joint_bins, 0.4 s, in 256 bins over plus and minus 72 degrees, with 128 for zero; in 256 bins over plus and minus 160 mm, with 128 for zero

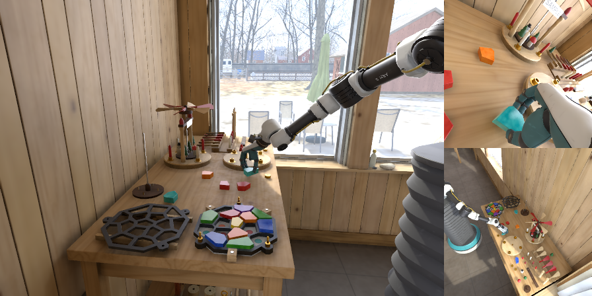R joints -36 66 58 40 -23 76, 153 -805 44, 0 0 -100, 32 -95 0, 36, tips 15 19 125, 23 72 125, 6 68 125, -10 41 57, -22 41 52. Torso joints 461. Base. Camera 725 221 489, -38 -88 -29, -92 39 0

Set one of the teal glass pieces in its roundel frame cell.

119 140 155 112 107 166 57 129 129 127 128 128 128 128 128 128 127 129 128 128 128 128 128 128 128 128
